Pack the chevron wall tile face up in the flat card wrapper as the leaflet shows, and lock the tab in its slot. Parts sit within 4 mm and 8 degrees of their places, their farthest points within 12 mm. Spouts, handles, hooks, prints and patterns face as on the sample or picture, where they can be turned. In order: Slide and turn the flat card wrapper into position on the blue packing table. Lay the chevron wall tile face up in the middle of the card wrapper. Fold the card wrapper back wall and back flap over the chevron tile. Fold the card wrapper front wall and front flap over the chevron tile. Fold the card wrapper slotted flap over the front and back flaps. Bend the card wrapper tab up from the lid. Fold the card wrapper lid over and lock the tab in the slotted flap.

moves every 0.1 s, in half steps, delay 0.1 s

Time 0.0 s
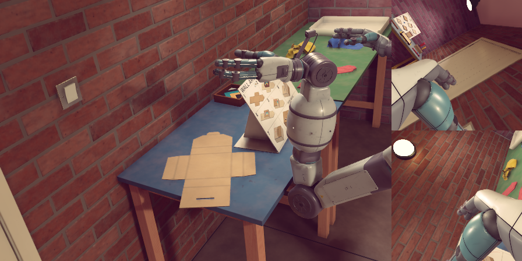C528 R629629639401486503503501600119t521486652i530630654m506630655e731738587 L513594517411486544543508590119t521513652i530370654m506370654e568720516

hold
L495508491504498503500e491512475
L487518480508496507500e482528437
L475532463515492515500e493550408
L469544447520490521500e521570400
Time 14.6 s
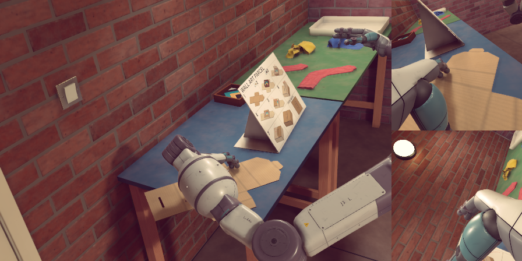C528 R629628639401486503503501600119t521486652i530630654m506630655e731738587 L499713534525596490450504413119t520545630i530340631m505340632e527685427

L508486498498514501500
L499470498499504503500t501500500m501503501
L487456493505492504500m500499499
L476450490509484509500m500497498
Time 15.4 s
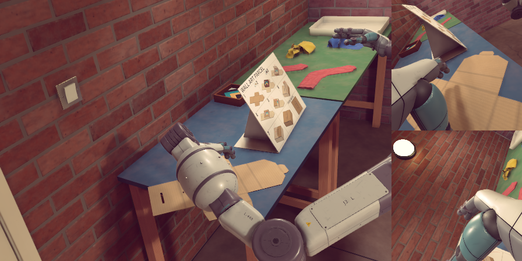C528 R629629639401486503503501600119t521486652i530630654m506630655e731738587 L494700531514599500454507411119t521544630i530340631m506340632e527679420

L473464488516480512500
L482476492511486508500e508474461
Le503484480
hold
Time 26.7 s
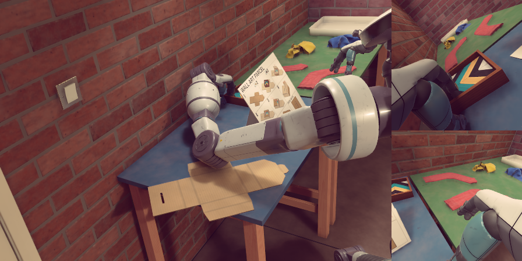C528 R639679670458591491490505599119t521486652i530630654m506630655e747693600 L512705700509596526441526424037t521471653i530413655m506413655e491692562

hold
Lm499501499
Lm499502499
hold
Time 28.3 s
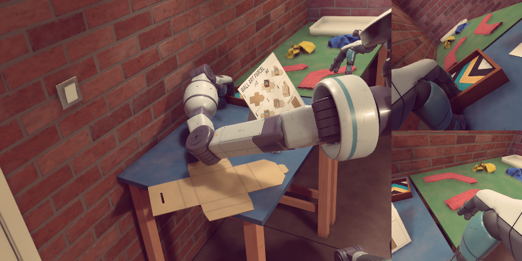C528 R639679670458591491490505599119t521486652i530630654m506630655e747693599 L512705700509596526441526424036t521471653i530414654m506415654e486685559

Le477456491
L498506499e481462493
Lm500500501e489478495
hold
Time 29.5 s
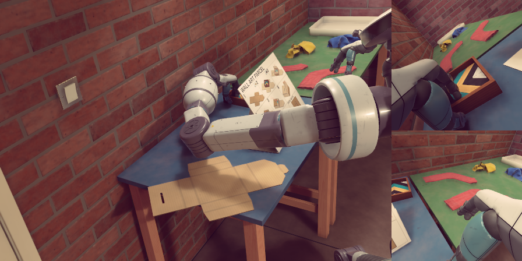C528 R639679670458591491490505599119t521486652i530630654m506630655e747693599 L520704698514597522439526425029t521465653i530418654m506413655e481676558

L519500484498504496500t500497500i500504500
L510500492t500497500i500504500
Lt500497500i500504500
L500500500498500499500t500497500i500504500
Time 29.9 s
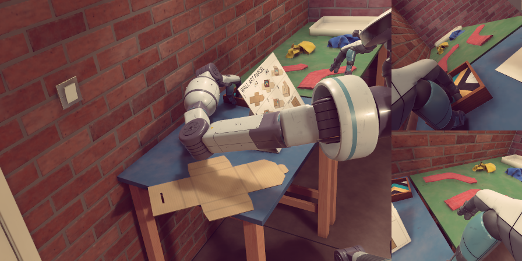C528 R639679670458591491490505599119t521486652i530630654m506630655e747693599 L523704695516597521438526426024t522462653i530423654m506413655e480676556

Lt500497500i500504500
Lt500497500i500504500
Lt500497500i500505500
Lt499497500i499500500
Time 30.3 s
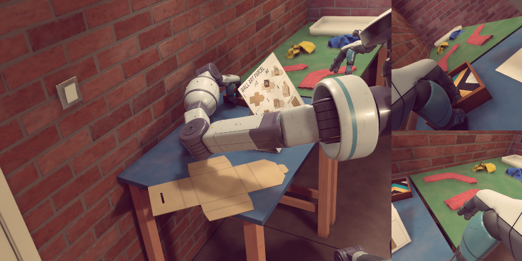C528 R639679670459591491490505599119t521486652i530630654m506630655e747693599 L523704695516597520439526425018t522458653i530427655m506413655e480676557

Lt499497500i500499500
L500496500t500497500
L500492500t500497500
L500486500t500496500
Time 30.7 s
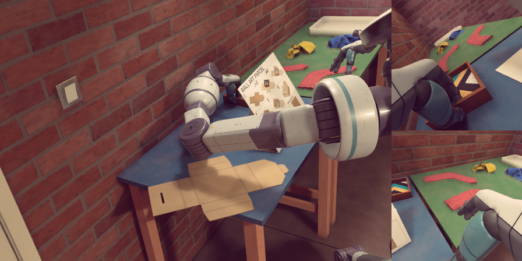C528 R639679670459591491490505599119t521486652i530630654m506630655e747693599 L523703695516597520439526425015t521455653i530427655m506413655e480676557

L499482497t501495498i500505498m500503499
L497476493t502483494i499513496m500507498
L493476489t503473488i499520492m501511497
L487478483t503474488i499519492m501509497
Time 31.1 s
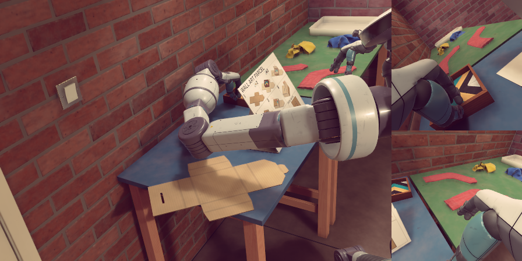C528 R639679670459591491490505599119t521486652i530630654m506630655e747693599 L523699694516597520439526425002t522447651i529432653m506418653e480675556

L485484479t503479490i500516493m500506498
L488488481t504479491i500517493m500503499
L492492486t501509504i501498502m499497504
Lt500506504i500501502m500499504
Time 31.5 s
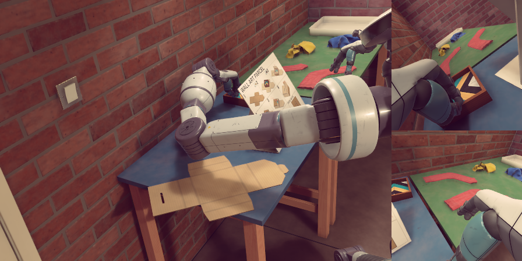C528 R639679670458591491490505599119t521486652i530630654m506630655e747693599 L520696690516597520439526425000t521443650i530432653m506425651e477673553

Lt500504503i500502501
Li500504500m500505500
Lm500506499
Lm500506500
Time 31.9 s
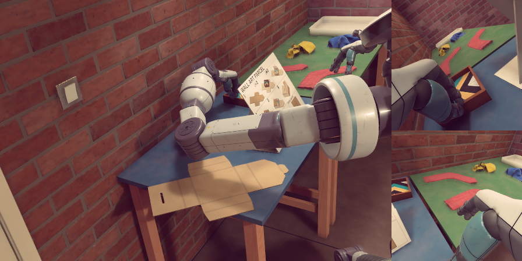C528 R639679670459591491490505599119t521486652i530630654m506630655e747693599 L520696689516597520439526425000t521449653i530433655m506426655e477673552

L502500501t500505500i500496500m500503500
L504500505499500502500t500508500i500489501m500498500
L507502511t500511500i500489500m500493500
L510502518496500502500t500511500i500489499m500490500
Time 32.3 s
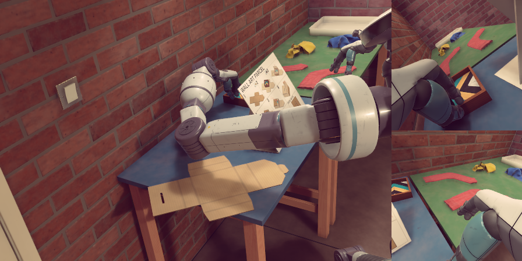C528 R639679670459591491490505599119t521486652i530630654m506630655e747693599 L520696690516597519438525425006t521455653i530427656m506428654e477673553

L512504519495500504500t500511500i500491499m500489500
L514502520495500504500
L509508515
L506516509
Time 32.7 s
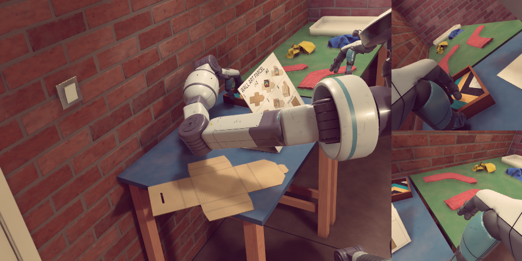C528 R639679670459591491490505599119t521486652i530630654m506630655e747693599 L523696694514598516438521425029t521466653i530417655m506417654e480673558

L502524504
L500526500
L500526500
L500520500
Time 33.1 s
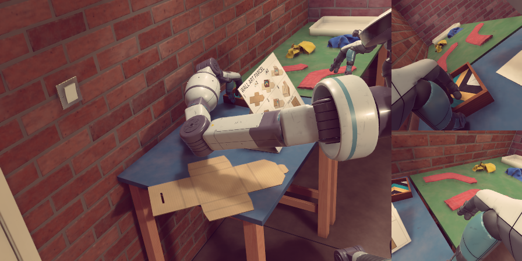C528 R639679670459591491490505599119t521486652i530630654m506630655e747693599 L523701695514598516438521425030t521467653i530417655m506416654e481675559

L500512500
L500506500
hold
hold
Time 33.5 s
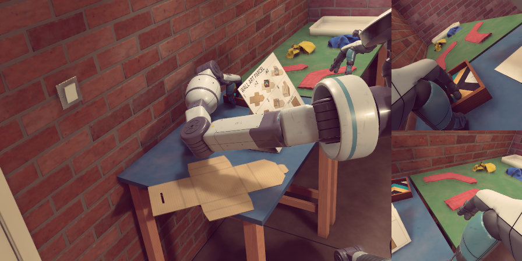C528 R639679670459591491490505599119t521486652i530630654m506630655e747693599 L523704695514598516438521425030t521467653i530417655m506416654e481676559

Lt501495500i499503500m500503500
Lt501493500i499505500m500505500
Li500505500m500505500
Lt500495500i500506500m500505500
Lt500495500i500506500m500505500
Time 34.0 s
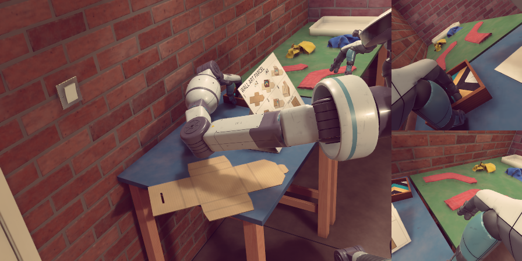C528 R639679670459591491490505599119t521486652i530630654m506630655e747693599 L523704695514598516438521425019t522461653i530421655m506421654e481676559

Li500506500m500505500
Lt500495500i500506500m500505500
Lt500495500i500506500m500505500
Lt499495500i500502500m500505500
